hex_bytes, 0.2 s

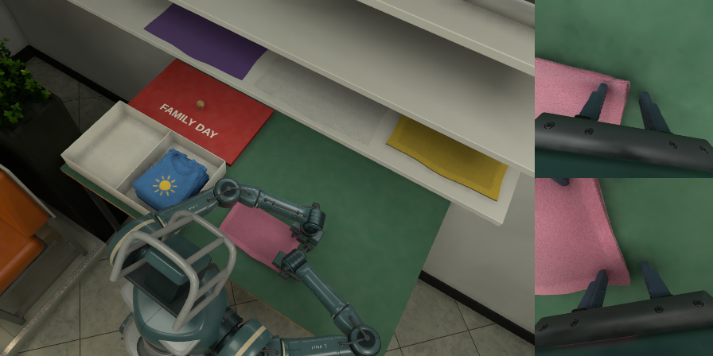R 141 1401 415, -4 99 16, 84 12 -52, 52. L 200 1403 534, -10 99 6, 85 11 -52, 50. Base. Camera 1420, 5 87 49, 100 -5 0

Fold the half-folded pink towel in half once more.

7FA8058258008008008687FC7FF81E8008008008B0800800800
